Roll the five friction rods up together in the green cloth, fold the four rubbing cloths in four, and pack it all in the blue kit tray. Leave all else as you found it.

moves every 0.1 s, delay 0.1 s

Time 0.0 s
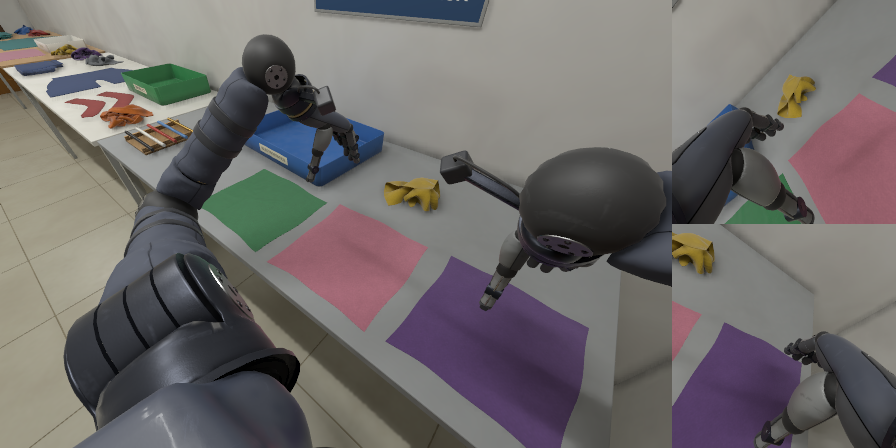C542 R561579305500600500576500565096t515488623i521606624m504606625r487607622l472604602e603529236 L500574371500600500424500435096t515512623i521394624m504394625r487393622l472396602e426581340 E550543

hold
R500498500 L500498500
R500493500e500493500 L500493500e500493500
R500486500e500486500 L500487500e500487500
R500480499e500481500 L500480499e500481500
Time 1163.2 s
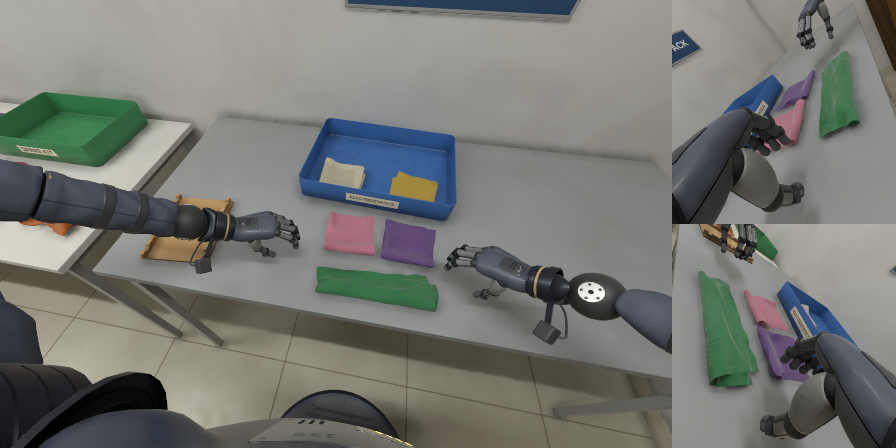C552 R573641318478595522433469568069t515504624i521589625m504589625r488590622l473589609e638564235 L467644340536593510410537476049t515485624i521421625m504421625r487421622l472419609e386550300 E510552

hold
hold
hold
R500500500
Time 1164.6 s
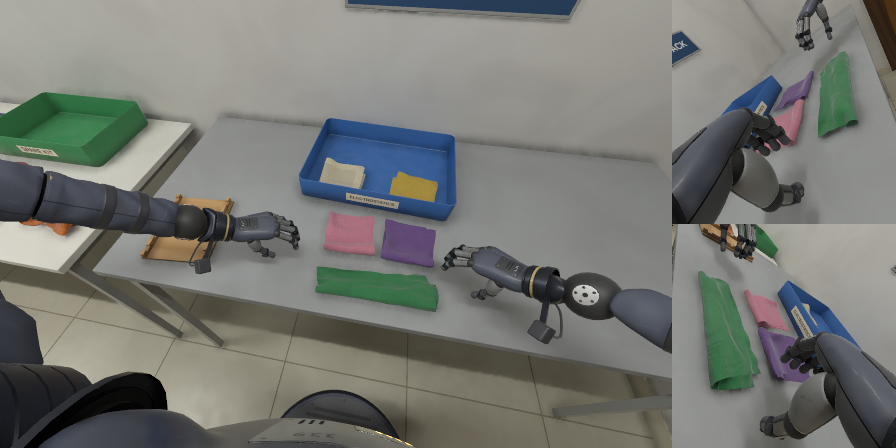C552 R571642319479595522435470570071t515504624i521590625m504590625r488590622l472592608e638561240 L467644340536593510410537477049t515485624i521421625m504421625r487421622l472419609e386549301 E510552

R496499501499502500500t500499500i500501500m500501500r500501500l500501500
R501499499499504499500
R497498500500505498500
R493499501499505497500e494482522
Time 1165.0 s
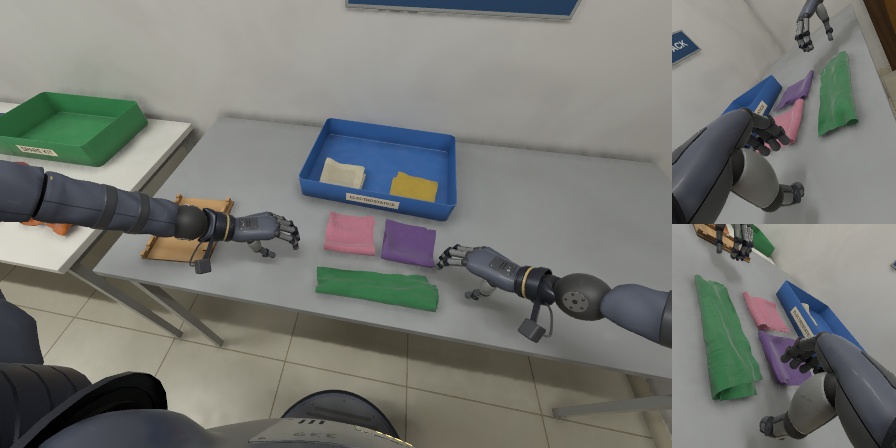C552 R568643319478595522438469572072t515503624i521590625m504590625r488591622l473592608e636551252 L467646340536593510410537477049t515485624i521421625m504421625r487421622l472419609e387551301 E510552

R493503501498505497500e498502505
R490500498497505499500e498502505
R488497500498506499500t500499500i500501500m500501500r500501500l500502499e493493517
R481500501497509498500e488492528
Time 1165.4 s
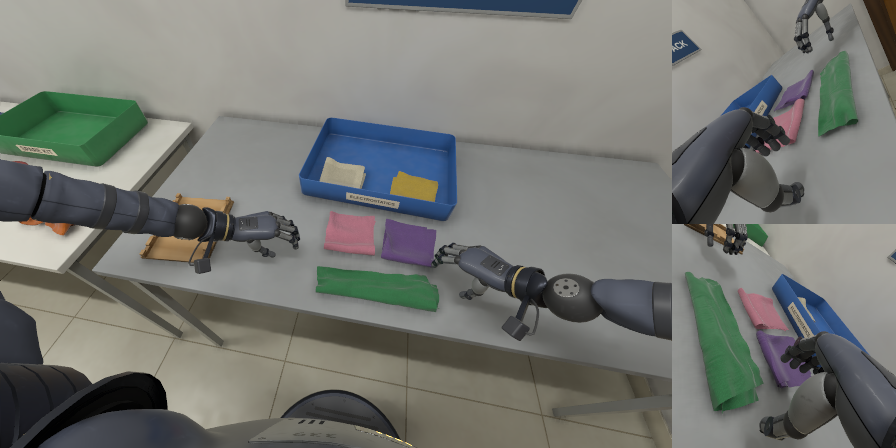C552 R564641319483596521443473577072t515503624i521591625m504591625r488591622l473591608e634548256 L467644340536593510410537476049t515485624i521421625m504421625r487421622l472419609e386549301 E510552

R476502502496511498500t500498500i500502500m500502500r500502500l500503499
R480502502497510498500
R490501501
R498500499
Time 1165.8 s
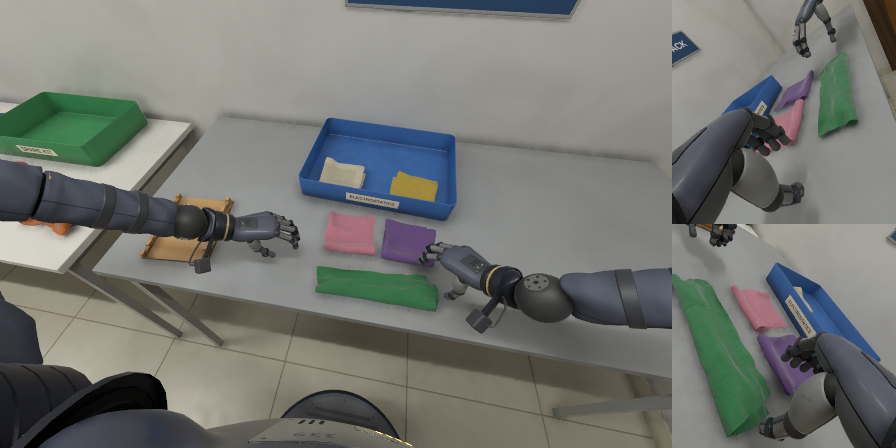C552 R557641320489598519453478586076t515501624i521592626m504592625r488593622l473594608e629546266 L467644340536593509410537476049t515485624i521421625m504421625r487421622l472419609e387549300 E510552

hold
hold
hold
R508499500500497501500t500496500i500504500m500504500r500504500l500503499
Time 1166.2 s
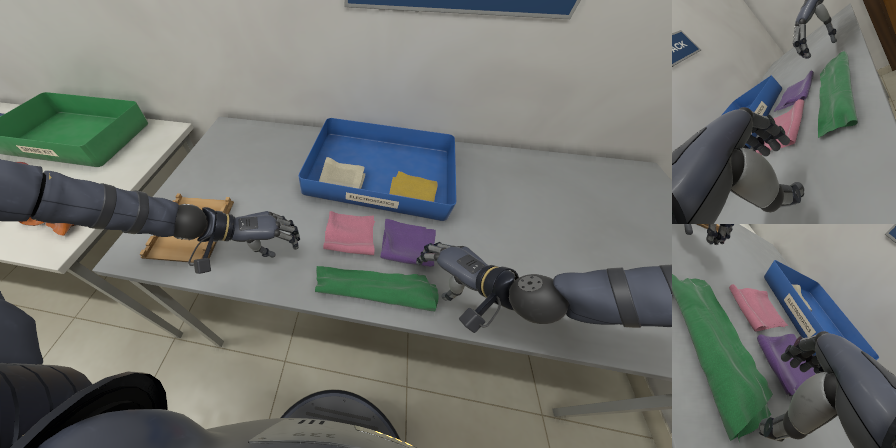C552 R556641320488598519453478586076t515501624i521593626m504593625r488593622l473594607e628546267 L467644340536593510410537477049t515485624i521421625m504421625r487421622l472419609e386549301 E510552

R518498499502493502500t500497500i500503500m500503500r500503500
R527498497504489503500
R530498496504487503500t500501500r500499500l499500500
R525498497504487503500t501506501i500498500m500498500
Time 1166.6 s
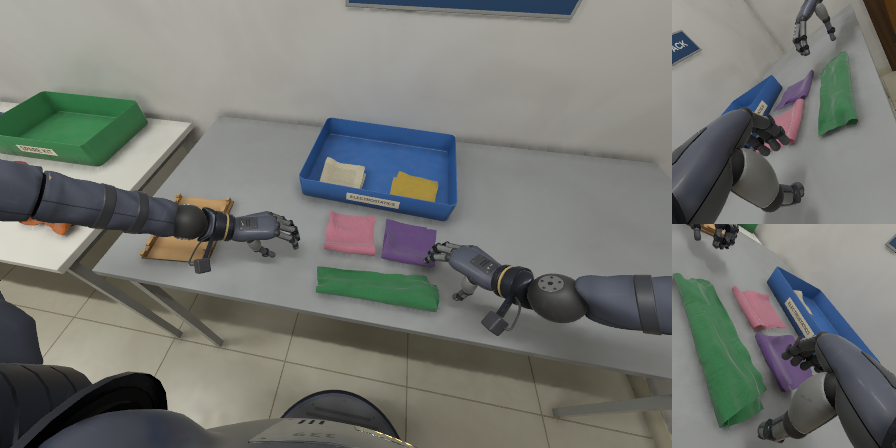C552 R564641319483596521444473578082t515498624i521595626m504595625r488596622l473596607e636550251 L467644340536593510410537477049t515485624i521421625m504421625r487421622l472419609e386549301 E510552

R517500498504489503500t501500500i500501500m501500500
R515500499503490502500t500499500i500501500
R510499500500488499500i500499500m500499500l500502499
R503498502498487496500m500499500
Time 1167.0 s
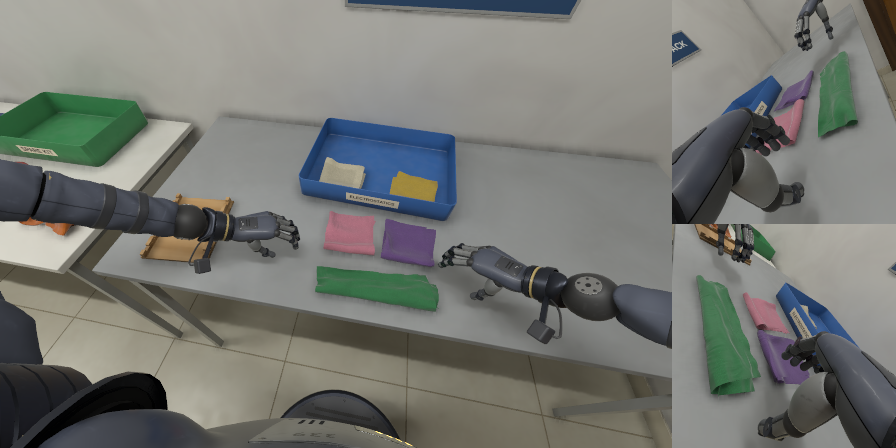C552 R572641318477595521432468566081t515499625i521596626m505595625r488595622l472594607e639560238 L467644340536593510410537477049t515485624i521421625m504421625r487421622l472419609e386549301 E510552

R496498504495487493500
R493499504493488491500i500501500m500501500
R490499504493493491500i500501500e494485527
R489500503493500492500t500499500r500501500e493486525
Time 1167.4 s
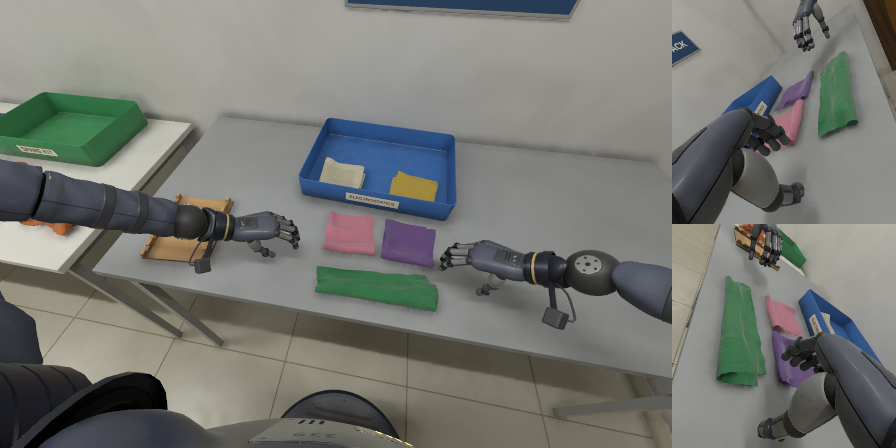C552 R571640319484598510418481554080t515499625i521595626m504595625r488595622l473594608e636555249 L467644340536593510410537476049t515485624i521421625m504421625r487421622l472419609e386549301 E510552

R488500501494504494500e492482524 Le501500500
R488499501497506496500e491479523
R489500501498508496500e489476524
R488499501497508497500e488478523
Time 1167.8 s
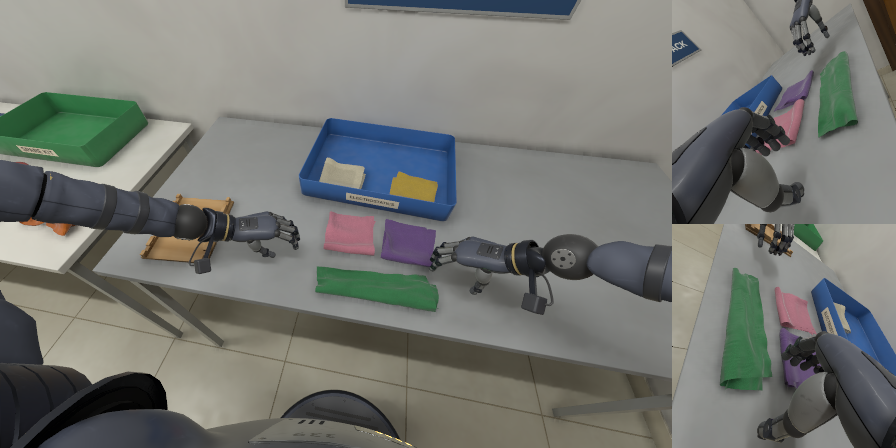C552 R566641320493600504421492560082t515498625i521595626m504595625r488596622l473594608e632546259 L467644340536593510410537477049t515485624i521421625m504421625r487421622l472419609e386549301 E510552

R484499500497508498500i500501500m500501500r500501500l500504499
R479500500496510497500
R476499502496513496500t500499500i500502500m500502500r500501500
R475499503496515495500
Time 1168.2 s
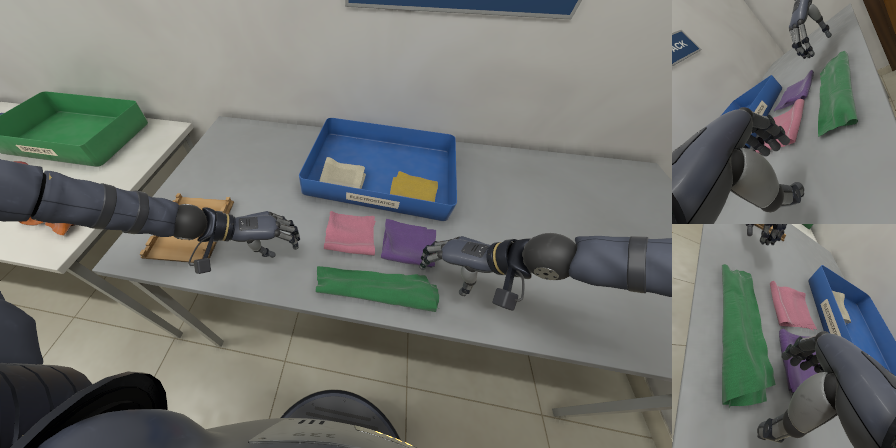C552 R559640320498600499429500571083t515498625i521596626m504596625r488597622l473597606e631550264 L467644340536593510410537477049t515485624i521421625m504421625r487421622l472419609e387549301 E510552

R472500504496516495500
R472501503498517497500
R475501502500518499500
R477502500502518500500e486519517
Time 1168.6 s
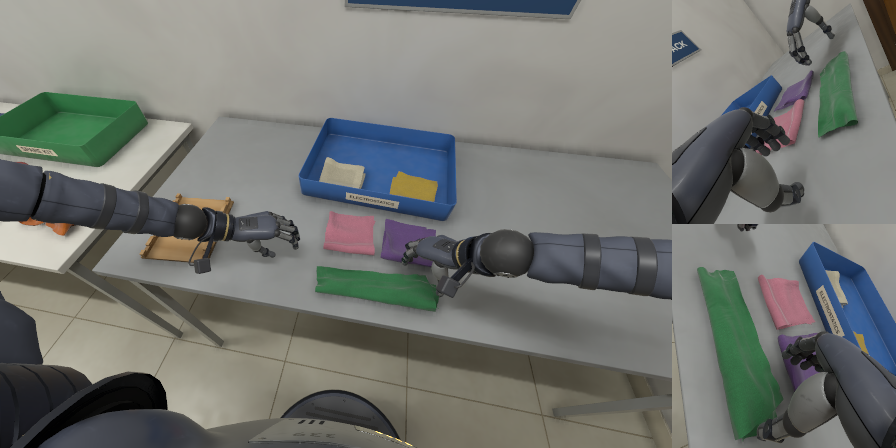C552 R547640321503600494449507586085t515497625i521597626m504597625r488597622l473597606e625559272 L467644340536593510410537476049t515485624i521421625m504421625r487421622l472419609e387549300 E510552

R478504500502518500500e483519519
R478506501502518501500e480522519
R477508501502518501500e478523519
R478509501503518500500
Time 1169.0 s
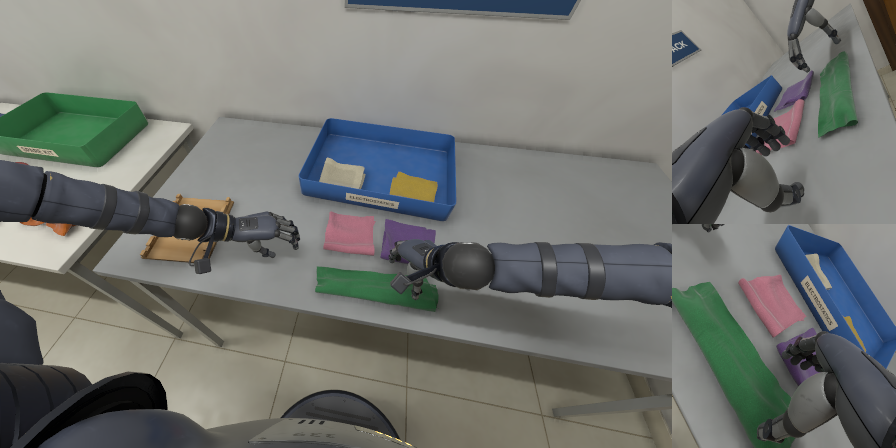C552 R537643321501600496474504596085t515497625i521597626m504597625r488597622l473597606e616568280 L467644340536593510410537477049t515485624i521421625m504421625r487421622l472419609e386549301 E510552

R479509501503518500500
R479510500502518500500
R481510500502517500500
R485508500502513501500
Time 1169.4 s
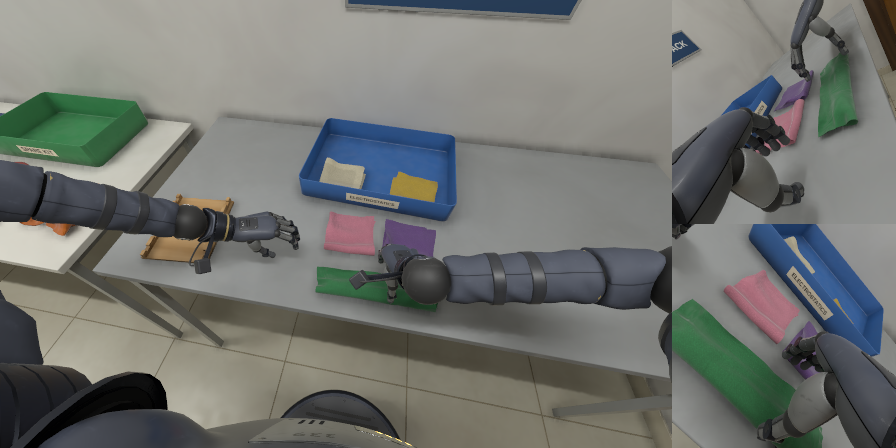C552 R528647322500600500501500600085t515497625i521597626m504597625r488597622l473597606e605579287 L467644340536593510410537476049t515485624i521421625m504421625r487421622l472419609e386550301 E510552

R490506500501509500500e484510508
R495503500501505500500
hold
hold
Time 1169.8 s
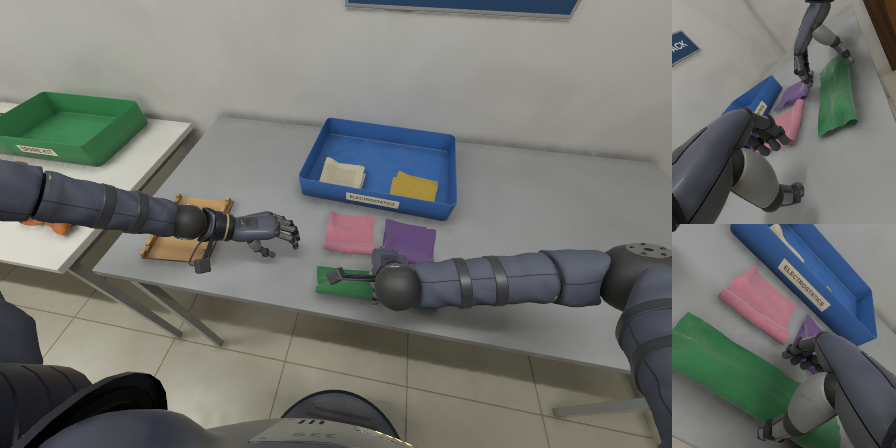C552 R524648322500600502513498599085t515497625i521597626m504597625r488597622l473597606e600582289 L467644340536593510410537477049t515485624i521421625m504421625r487421622l472419609e386549301 E510552

hold
hold
R500503500
R500507500
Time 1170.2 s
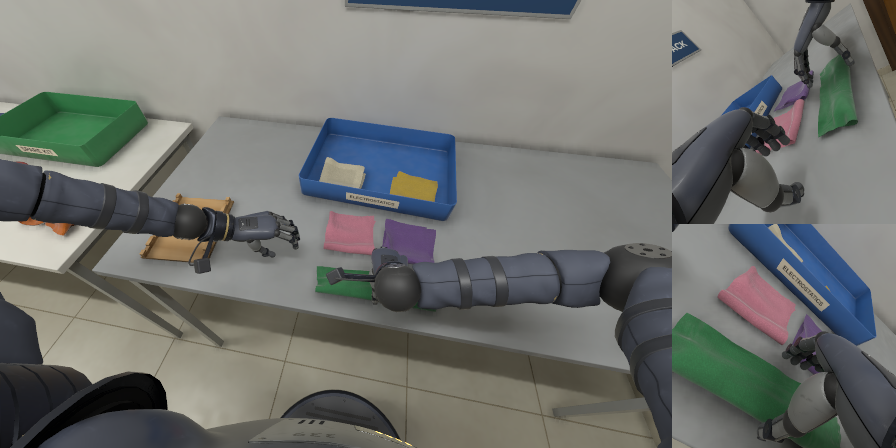C552 R524649322500600502513498599085t515497625i521597626m504597625r488597622l473597606e600582289 L467644340536593510410537477049t515485624i521421625m504421625r487421622l472419609e386549301 E510552

R500510500499501500500
R500511499
R500511499
R500511500500500499500
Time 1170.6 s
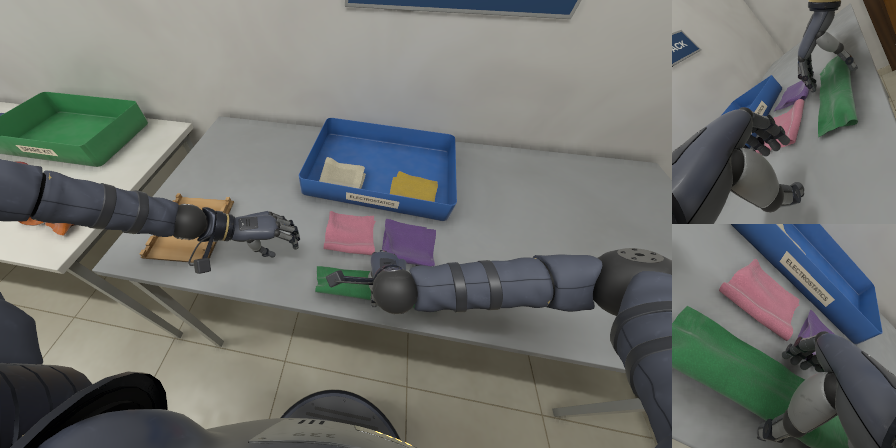C552 R524654322500600501514499599085t515497625i521597626m504597625r488597622l473597606e599585288 L467644340536593510410537476049t515485624i521421625m504421625r487421622l472419609e386549301 E510552

R499509500
R499506500
hold
hold
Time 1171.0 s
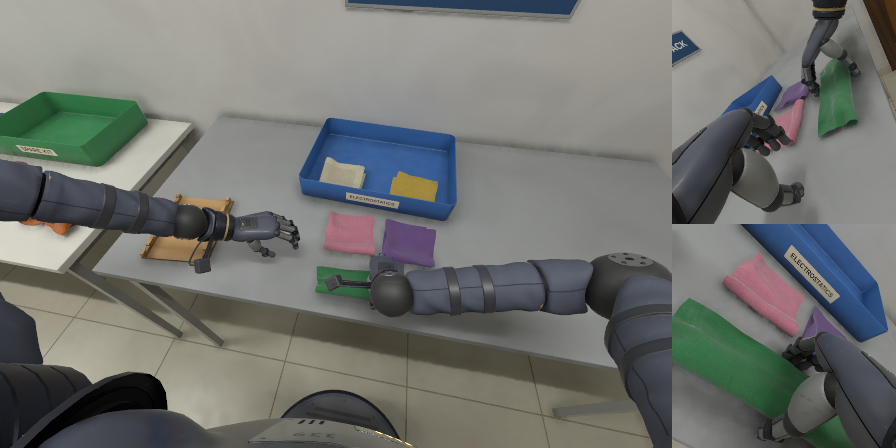C552 R524656322501600501514499599085t515497625i521597626m504597625r488597622l473597606e598586288 L467644340536593510410537477049t515485624i521421625m504421625r487421622l472419609e386549301 E510552

hold
R500499499501501501500t500501500r500498500l500499501
R500499498t500507501i500497501m500498500r500495500l500496502
R500499497500501500500t500504500i500496500m500495500l499500500
R500500498r500496500l500497501
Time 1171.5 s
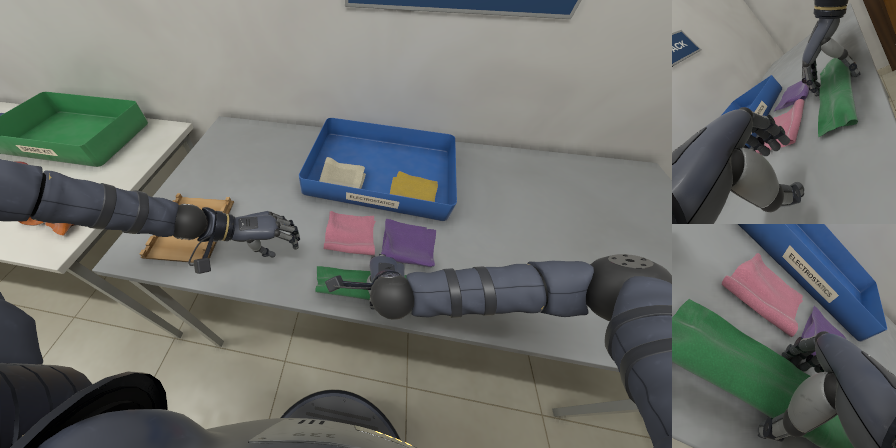C552 R524656321500600501515499599078t515502625i521595626m504595625r488593622l472595607e599587288 L467644340536593510410537477049t515485624i521421625m504421625r487421622l472419609e386549301 E510552

R499500498t500501499i500498499m500495500r500497500l500496501e499498502
R500500498t500503500i500497500m500495500r500495500l500496501e499497502
R500500498t500504500i500495500m500495500
R500500497t500504500i500495500
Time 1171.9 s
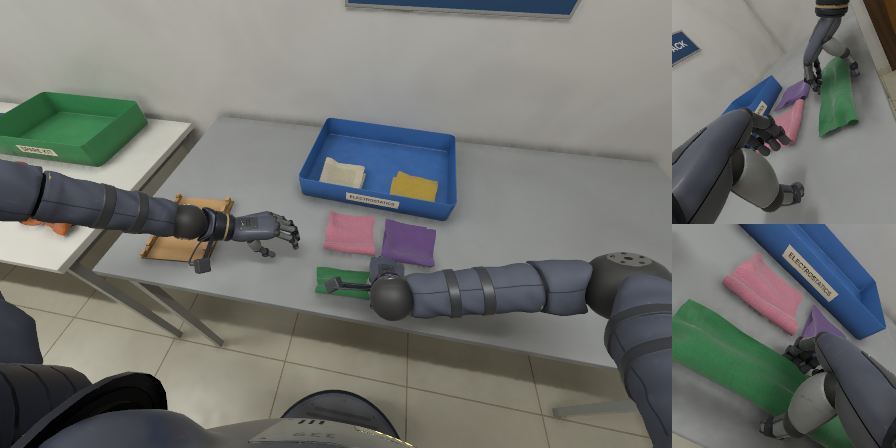C552 R524656320500600501515499599070t515504625i521590626m504589625r488588622l473586610e598586288 L467644340536593510410537476049t515485624i521421625m504421625r487421622l472419609e386549301 E510552

R499500495t500501500i500501500m499500500r500498500l499502499
R499500494t500505500i500498500m500497500r500496500l499499499
R499500493t500501500m500498500r499500500l499503499
R499500493t500506500i500496500r500497500l499501499
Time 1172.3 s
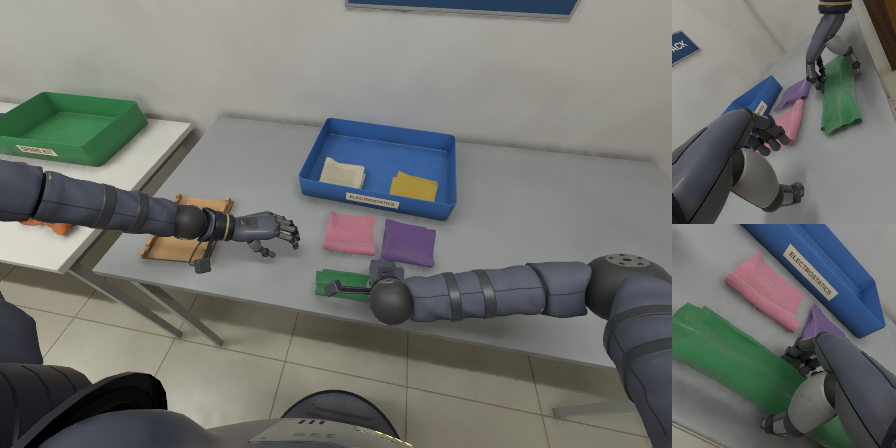C552 R523656318500600501515499599064t515508625i521588625m504587625r488585622l473583611e598587288 L467644340536593510410537476049t515485624i521421625m504421625r487421622l472419609e386549301 E510552

R499501494t500499500i500499500r500502500l499506498
R499501494t500504500i500498500m500498500r500496500l499500498
R498500493t500508500i500495500m500497500
R498500493t500507500i500496500
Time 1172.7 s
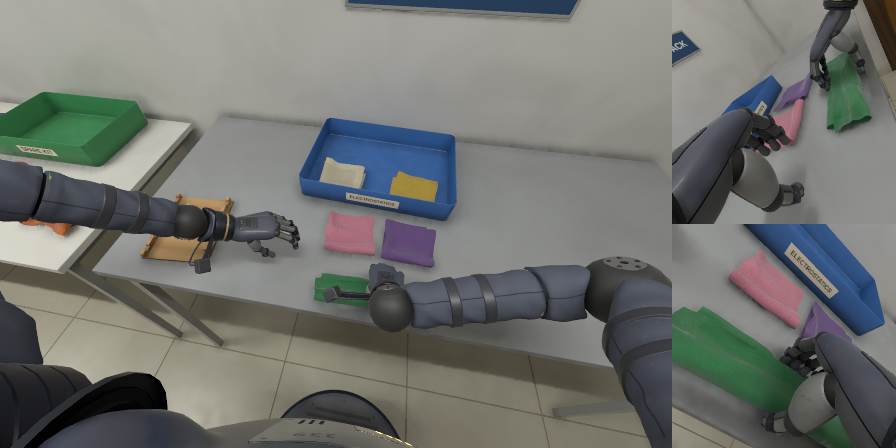C552 R523656316500600502515498599062t515509625i521587625m504587625r487584622l473583610e598588287 L467644340536593510410537477049t515485624i521421625m504421625r487421622l472419609e386549301 E510552

R499500493t500505500i500497500
R499501494t500503500r500497500
R499501494t500502500i500498500m500498500
R499500493t500502500m500499500l500499500
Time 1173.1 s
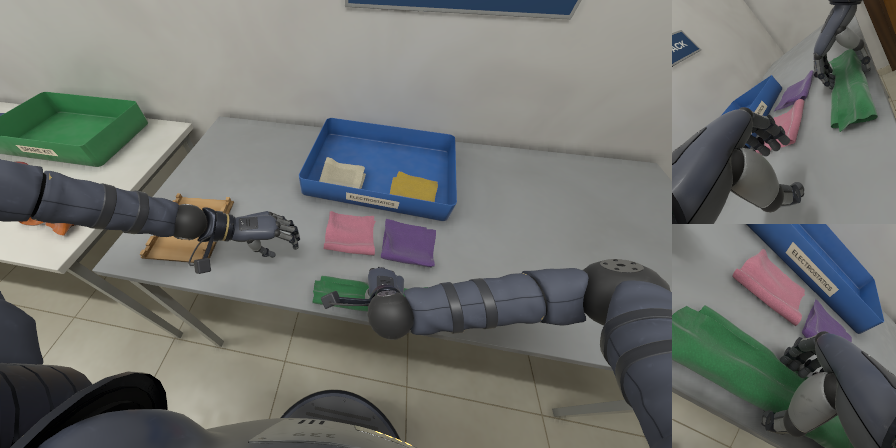C552 R522656313500600502515498599062t515509625i521586625m504586626r487583622l472583609e598589287 L467644340536593510410537477049t515485624i521421625m504421625r487421622l472419609e386549301 E510552

R499500493t500501500i500499500
R499501494
R499501494
R498500493e498500501
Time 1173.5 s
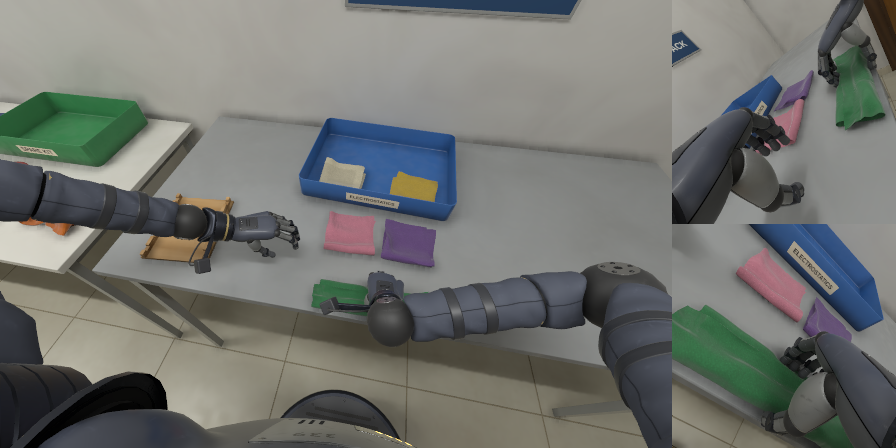C552 R522656310500600502515498599063t515509625i521586625m504586626r487583622l472582609e597590286 L467644340536593510410537477049t515485624i521421625m504421625r487421622l472419609e386549301 E510552

R498500493t500501500e498500501
R499500494e499501500
R499501493e499502499
R499501494
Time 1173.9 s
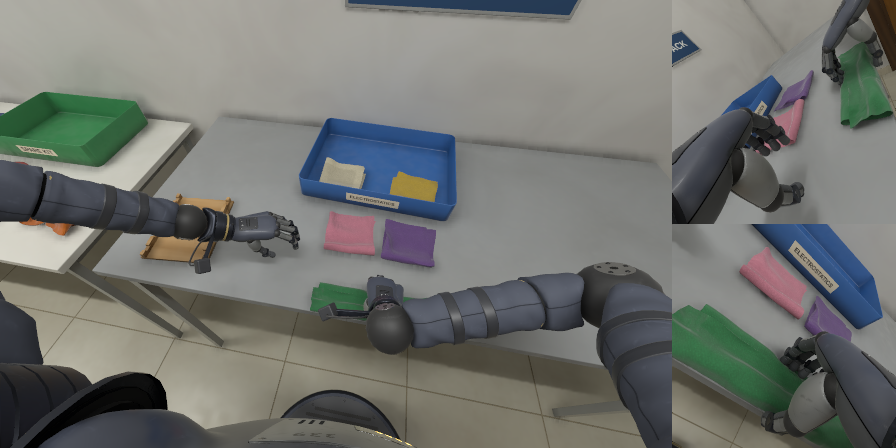C552 R522656307500600502515498599063t515509625i521586625m504586626r487582622l472582609e597591287 L467644340536593510410537476049t515485624i521421625m504421625r487421622l472419609e386549301 E510552

R499500496
hold
hold
hold
L501496494500495499500t500501500i500499500r500499500l500499500
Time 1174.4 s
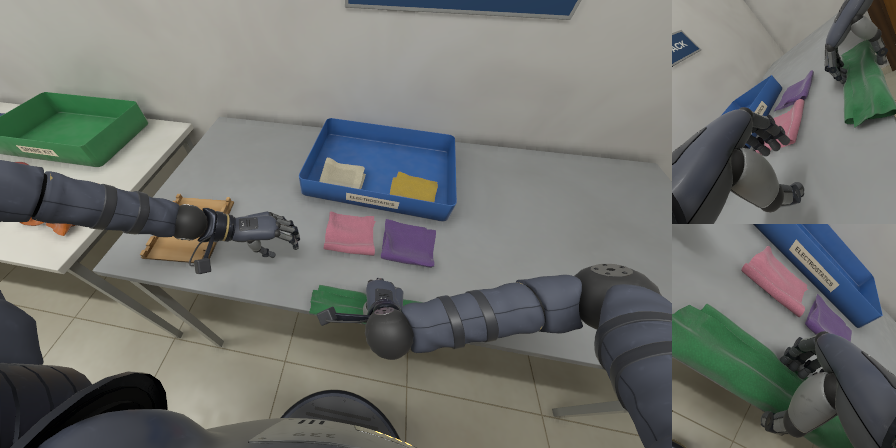C552 R521656307500600501515499599063t515508625i521586625m504586626r487582622l472582609e597591286 L467644340536593510410537476049t515485624i521421625m504421625r487421622l472419609e386550301 E510552

R500501501e500501500 L503493489499491498500t500502500m500499500r500498500l500498500e479515475
Re501500500 L503493485499488497500i500499500e475522468
Rt500501500 L504493484500487496500e476527464
R500500501 L502494486500489497500
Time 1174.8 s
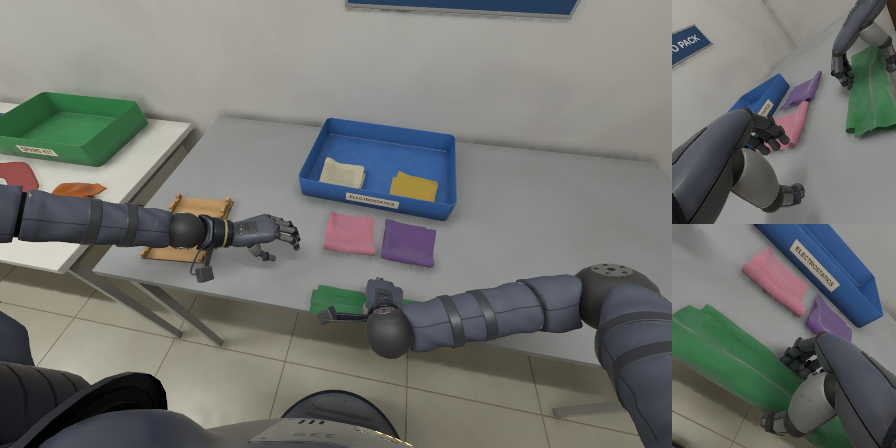C552 R521656307500600501515499599063t515508625i521586625m504586626r487582622l472582609e597591287 L469641336537592514416540464052t515487624i521420625m504420625r487419622l472417609e377558288 E510552

L500497492499494499500
Le496506492
hold
Le498506495
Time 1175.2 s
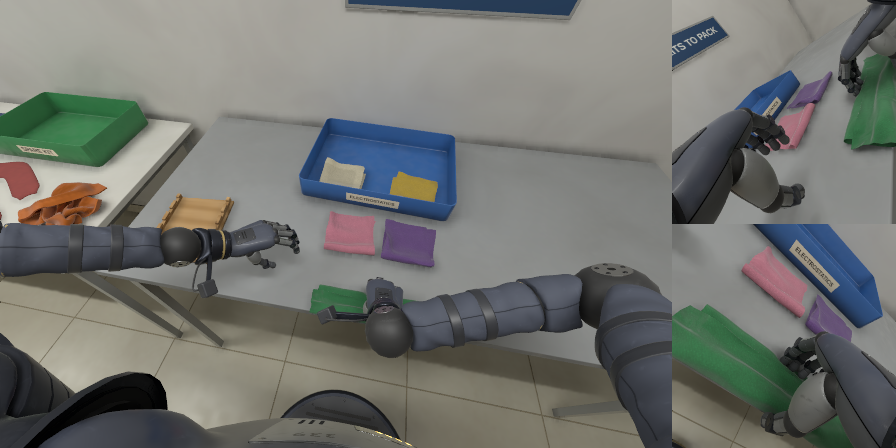C552 R521656307500600501515499599063t515508625i521586625m504586626r487582622l472582609e597591287 L469640333538591516419541457052t515487624i521420625m504420625r487419622l472417609e374562283 E510552

hold
hold
Le499505496
hold
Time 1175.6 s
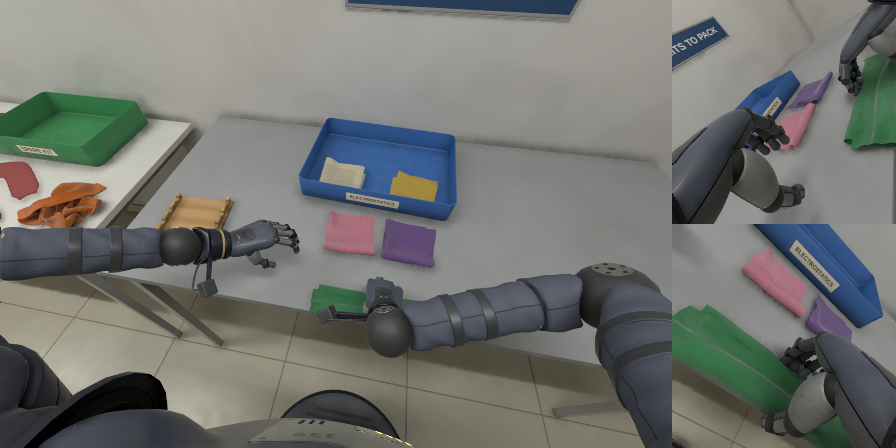C552 R521656307500600501515499599063t515508625i521586625m504586626r487582622l472582609e597591287 L469640333538591516420541457052t515487624i521420625m504420625r487419622l472417609e374564281 E510552

hold
Le499505496
L500499500
L501500498500498499500i500499500m500499500r500499500l500499500
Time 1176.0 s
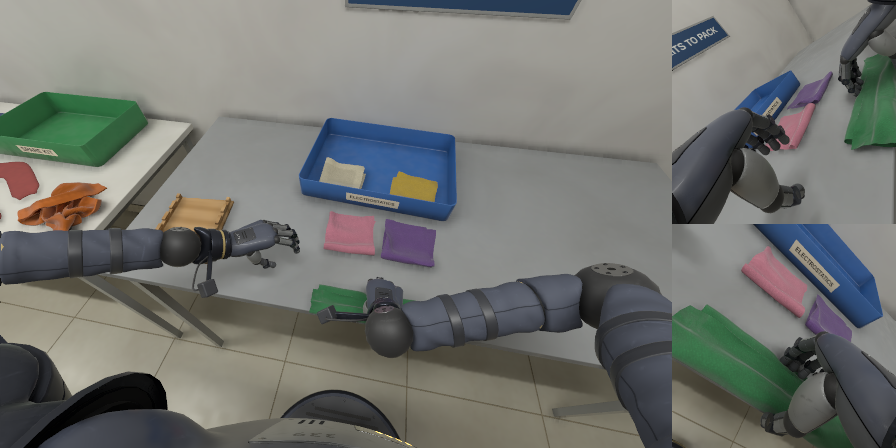C552 R521656307500600501515499599063t515508625i521586625m504586626r487582622l472582609e597591287 L469640333538591516419541457052t515487624i521420625m504420625r487419622l472417609e373566280 E510552

R501500500 L503498491500493498500
L504497484499489498500
R500500500 L504497482500488497500t500501500i500499500m500499500e494513478
R500500501500499500500 L504499483501489496500e496516478
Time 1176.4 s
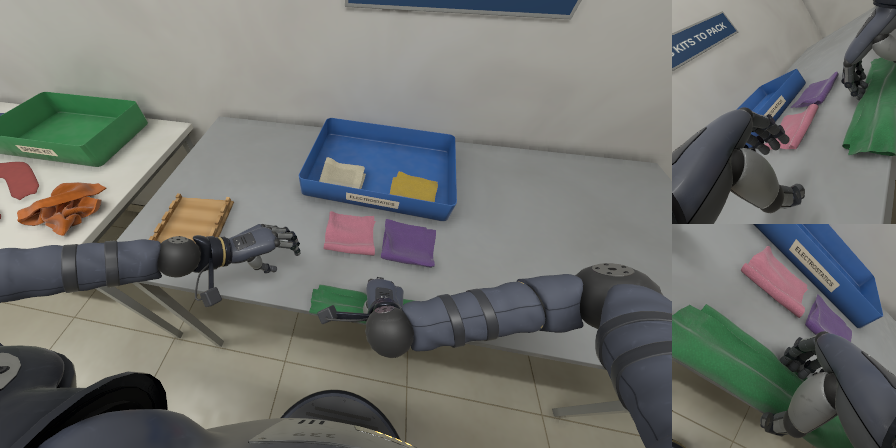C552 R521656307500600501515499599063t515508625i521586625m504586626r487581622l472582609e597591286 L470639328538590520426543448053t515487624i521419625m504419625r487418622l472416609e371571272 E510552

L505500484501489496500
L505503481501488495500r500499500
R501500501 L506504476503487494500
L507505472504486493500t501501500i500499500m500499500l500499500
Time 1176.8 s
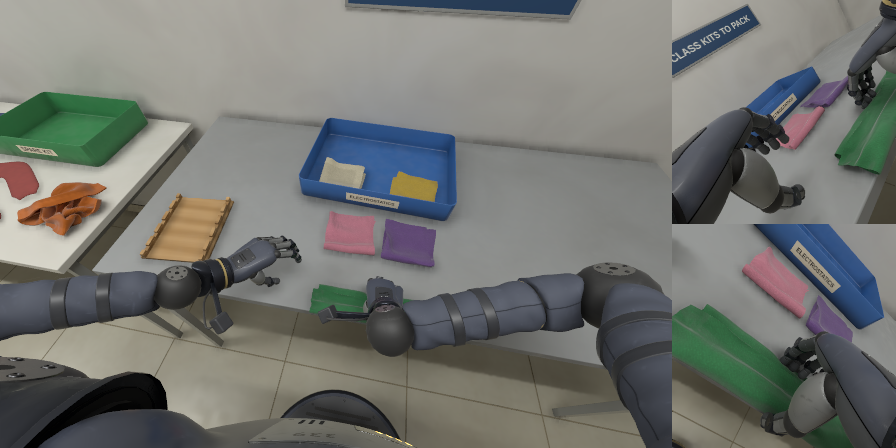C552 R521656307500600501514499599063t515507625i521586625m504586626r487581622l472582609e597590286 L472639321540587529439549437054t514488624i521418625m504418625r487418622l472416609e370578263 E510552

R500500501 L509506471505485492500
L511509473505485492500t500501500e510532476
R500500502 L513511475505485493500
L515513479505486493500
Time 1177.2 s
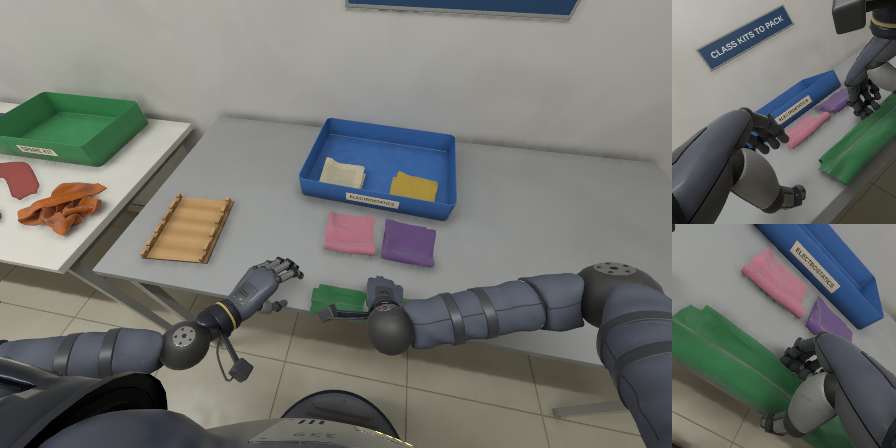C552 R521656308500600501514499599063t515507625i521586625m504586626r487581622l472582609e597590287 L476642310542580544461559430056t515489624i521418625m504418625r487417622l472415609e375592252 E510552

R501500502 L516517482504487495500
L517520485503488496500
L517521488503490496500
R500501501 L515519491503492497500
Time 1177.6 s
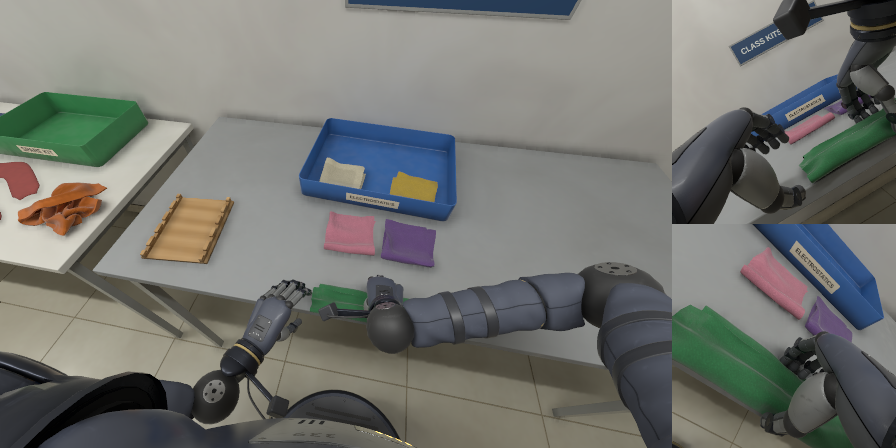C552 R522656309500600501514499599063t515507625i521586625m504586626r487581622l472582609e597590287 L483650303538573556480566428056t515489624i521418625m504418625r487417622l472415609e386608241 E510552

L511514494502494498500
R500500501 L507508496501497499500
L503504498
hold
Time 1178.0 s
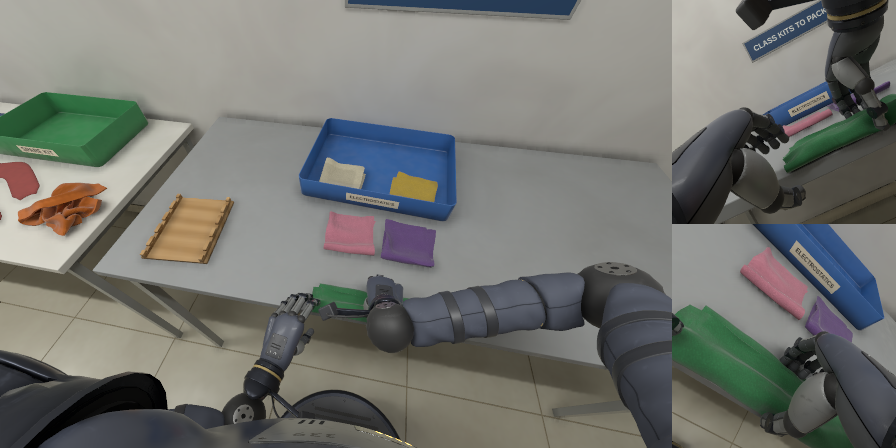C552 R522656309500600501514499599063t515507625i521586625m504586626r487581622l472582609e597590287 L487655301536570561487569428056t515489624i521418625m504418625r487417622l472415609e392613237 E510552

L500500501
hold
R500498500501500500500l500501501
R500493499502500501500t500501500i500501500m500501500r500503500l500503501 L501499500
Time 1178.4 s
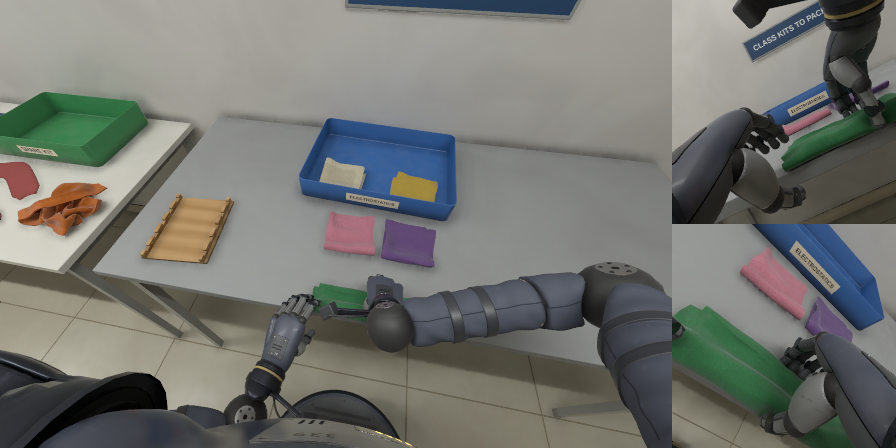C552 R522656309500600501514499599063t515507625i521586625m504586626r487581622l472583609e597590287 L487655301536571561487569428056t515489624i521418625m504418625r487417622l472415609e392613237 E510552

R500487499504500501500t500499500i500502500m500502500r500506500l500506500
R501483499506500501500t500498500r500507500l500506499 L502499499
R502485497508500502500r500504500e504496500 L504499499
R505491494512500502500 L507499500498500500500
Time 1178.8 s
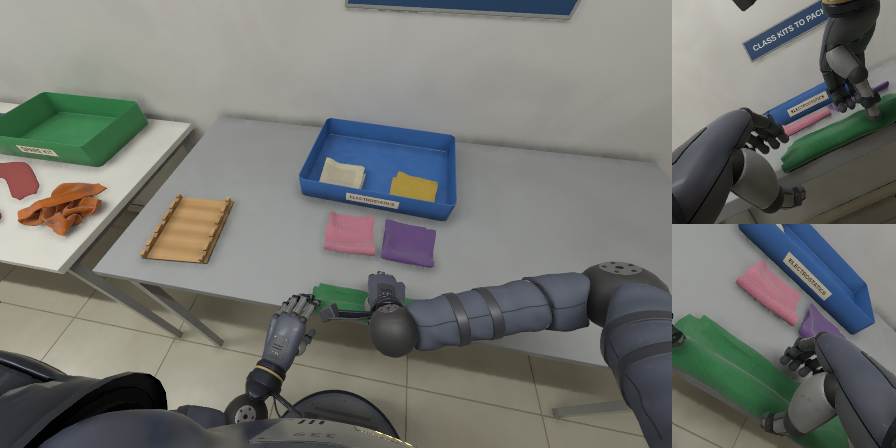C552 R522650309498600509514492599065t515507625i521587625m504587625r487587622l472589609e599589286 L488654300536571561487569428056t515489624i521418625m504418625r487417622l472415609e392614237 E510552

R509497492514500503500t500503500i500498500m500499500r500499500l500499500 L508499501496500501500r500499500
R514500489514500503500t500508500i500496500m500498500 L508498502496500501500
R517501487513499503500t500501500i500499500m500499500 L508498503497500501500
R518501488512499502500 L508499503497500501500
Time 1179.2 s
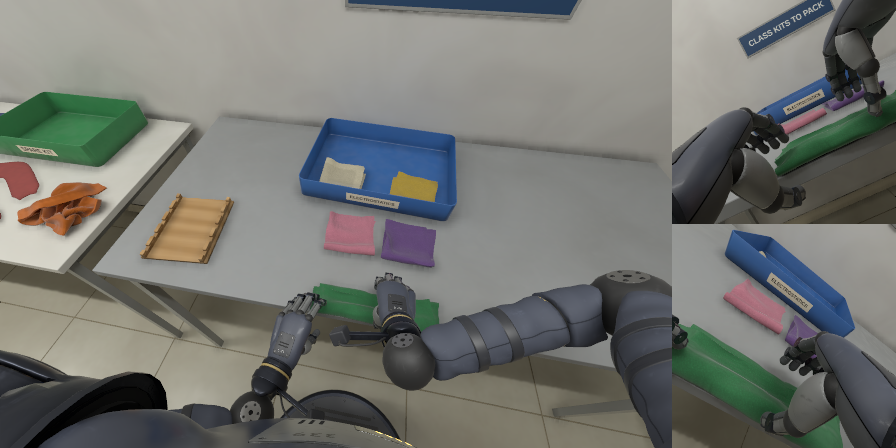C552 R526649305494596528515473595059t516511625i521585625m504586626r487587622l472589609e604591281 L491654301535574557487565425056t515489624i521418625m504418625r487416622l472415609e395616237 E510552

R518502489511500502500t499498500i499500500m500499500r500499500l500499500e518507478 L509500503497500501500t500501500i500499500m500499500l501499500
R517503489511500503500i500499500e520510472 L510500504496500501500
R517504489510499503500t500501500r500498500l500499500e521509469 L511500504496500501500
R518507490509499502500t500507500i500496500m500498500e520508468 L513500504496500500500
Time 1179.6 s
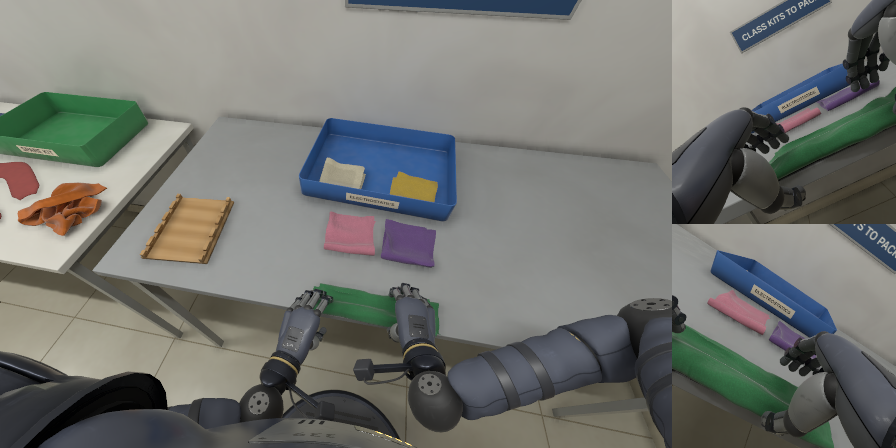C552 R534650301490589544515458589061t515509625i521585625m504585626r487586622l472588609e612595270 L495654303534577553486560422058t515490624i521417625m504417625r487416622l473414609e399619237 E510552

R517510491508499502500t500501500i500498500m500499500l500499500e518506468 L514500504495500500500r500499500
R517511492507499502500i499500500e516504469 L514500503495500501500
R514509494505499502500i500501500e513502475 L512500503497500501500m500499501
R510507495504499502500i500501500 L509500502498500501500
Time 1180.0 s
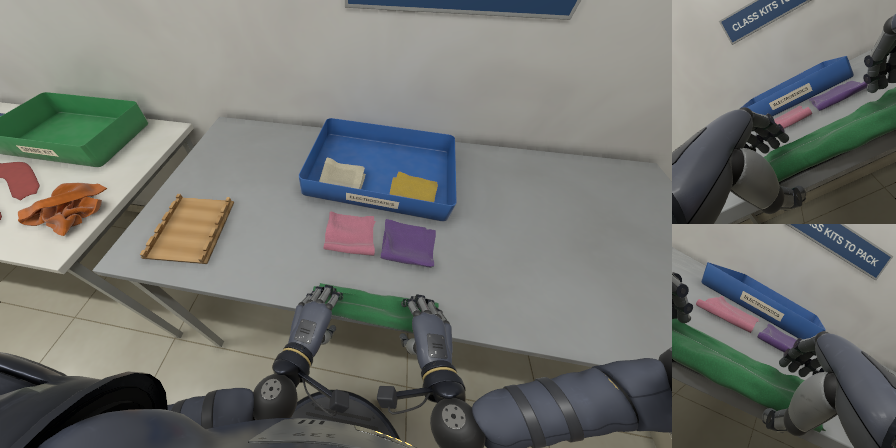C552 R541653298487584553515449584058t515511625i521583625m504584626r487585622l472586609e619597257 L501654304533581548485555418058t515490624i521417625m504417625r487416622l473414609e404623239 E510552

R506504497 L505500501
L502500501
hold
hold
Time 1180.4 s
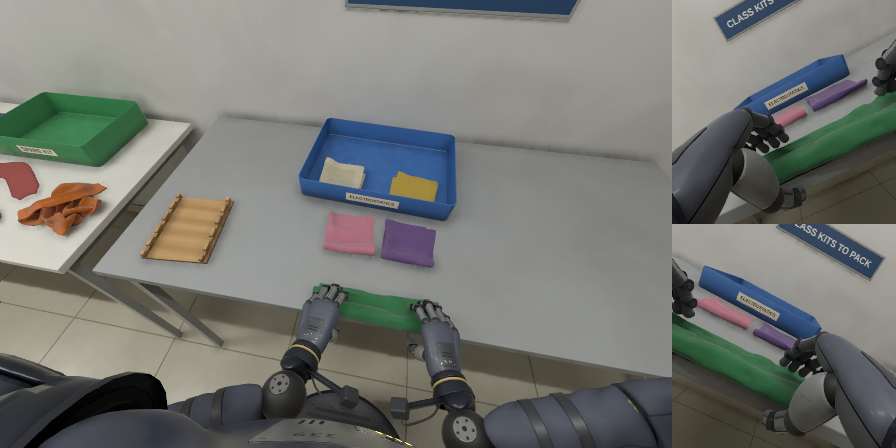C552 R543655297485582555515447583059t515510625i521584625m504584626r487585622l472586609e620597255 L503654304533582547485554417058t515490624i521417625m504416626r487416622l473414609e406623239 E510552

hold
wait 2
L499501500
hold
hold
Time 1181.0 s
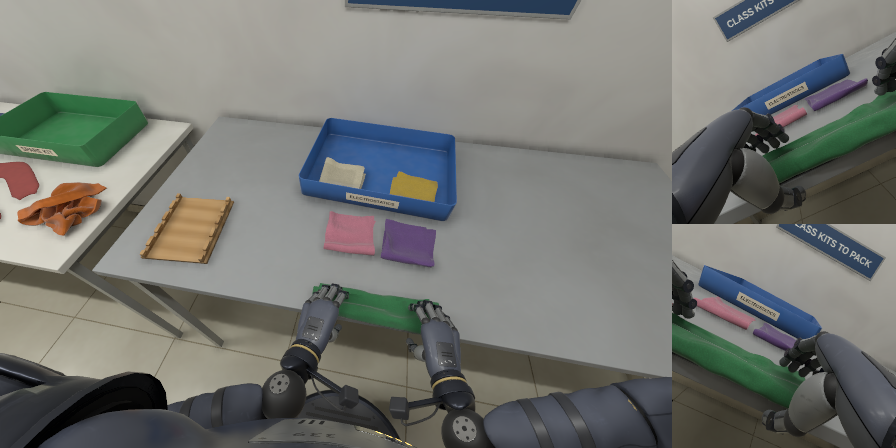C552 R543655297485582555515447583059t515510625i521584625m504584626r487585622l472586609e620597255 L503655305533582547485554417058t515490624i521417625m504416626r487416622l473414609e405623239 E510552

hold
R501501501t500502500i500499500m500499500r500499500l500499500 L500500501499500500500m500501500r500501500l500501500
R501502502t501506500i500496500m500498500r500498500l500498500 L500501502t500499500i500501500r500502500l500502500
R501502503t500502500i500498500 L501503503t500495500i499503500m500502499
R500503503501500500500t500508499i500495500m500496499r500498500l500498500 L501504503t500498500i500502500m500503500r500502500l500502500
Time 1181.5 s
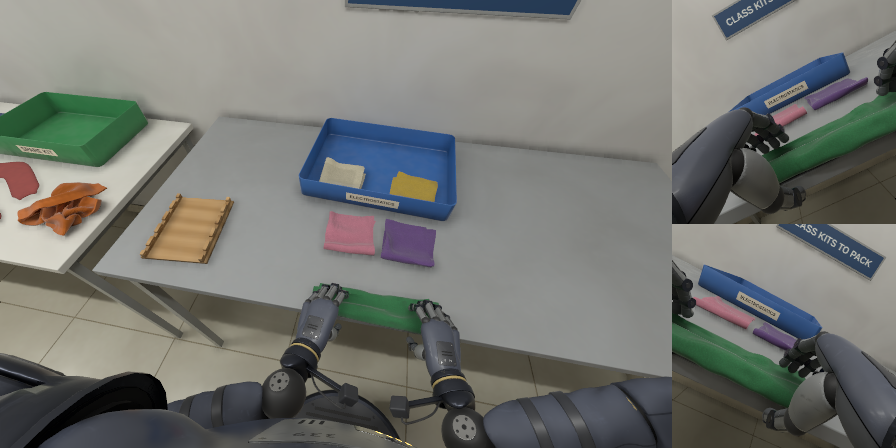C552 R543655298485582555515447583053t515514625i521581625m504583626r487583622l472585609e620596255 L503655305533582547485553417056t515488624i521418625m504417625r487417622l473416609e406624240 E510552

R501503504t500499500i501500500m500498500 L501503503t500494500i500503500m500502500
R501504504t500499500i501500500r500498500l500498500 L501503502t500499500i500501500m500502500r500502500l500502500
R501503504i500501500 L501503503499500499500t500495500i500503500
R500503503i500499500m500499500r500498500 L501503503t500501500i500501500r500502500
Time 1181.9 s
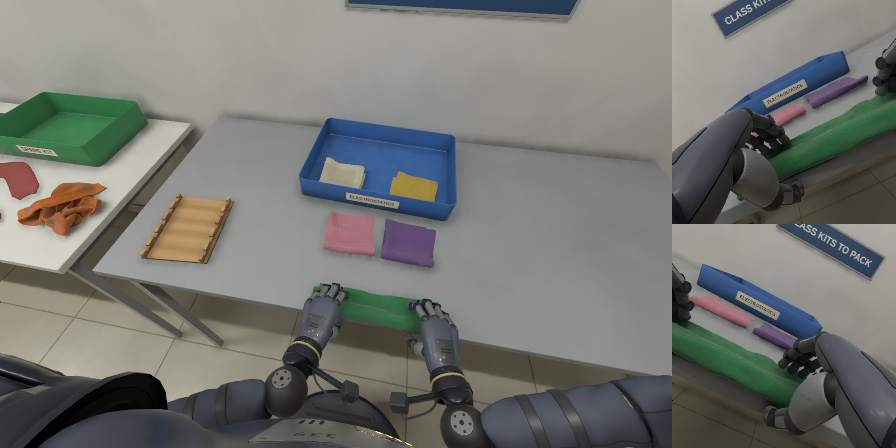C552 R544657299485582556515446583051t515514625i521580625m504581626r487581622l472582609e620597256 L504657307533582546485553417049t515484624i521421625m504420625r487419622l473418609e406624241 E510552

R500502502500500499500 L500503502m500501500
R501502501 L500502501
hold
hold
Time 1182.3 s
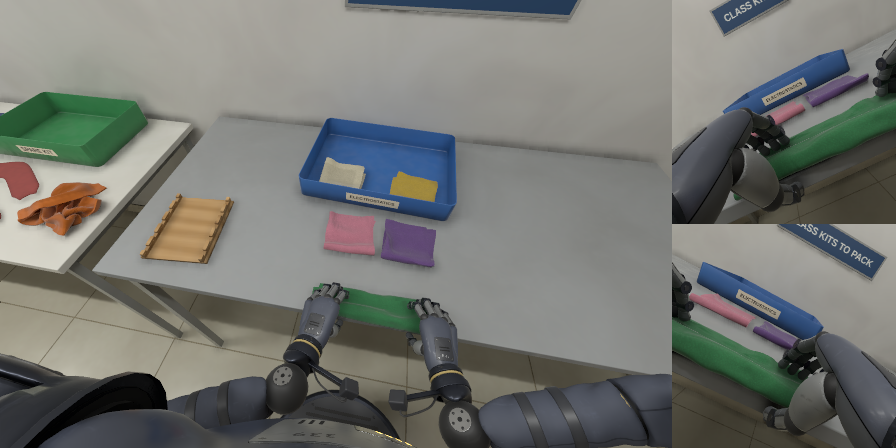C552 R544658300486582556515446583050t515514625i521579625m504580625r487580622l472582609e619597256 L504658307533582546485553416050t515485624i521421625m504420625r487420622l473418609e406624241 E510552

hold
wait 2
R499500501498499501500t500503500i500498500m500499500r500494500l500494500 L500500501497500501500m500501500l500501500
R499500501496499501500t500507499i499496499m500498499 L500501502495500502500
R500500500497500501500t500501500i500499500m500499500r500500499l500501500 Lr500501500
